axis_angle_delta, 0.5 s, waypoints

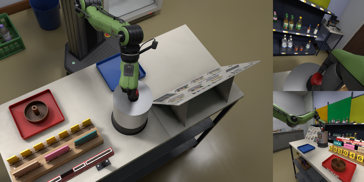R 653 -456 1113, 14 7 -99, 52 -85 1, 14, tips 14 27 124, 15 68 125, 6 44 64, -10 42 57. Base. Camera 919 -889 2058, -24 41 -88, 76 64 9

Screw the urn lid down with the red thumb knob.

position: -0.5 0.0 -0.1; rotation: 0.30 -0.72 -0.63 32.7; gripper: 0.0; thumb: 0.2 1.4 -0.4; index: 0.3 -1.8 -0.5; middle: 0.0 0.1 -0.1; ring: 0.0 0.1 -0.1
base: 0.0 0.0 0.0
